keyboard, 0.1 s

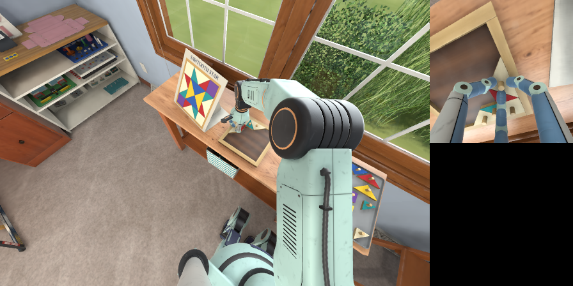R 119 648 416, 1 100 0, 2 0 100, 20, tips 0 -18 146, 16 9 147, -15 8 146. Base. Camera 689, 0 90 44, 100 0 0

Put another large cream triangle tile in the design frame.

> d1 r7 z2
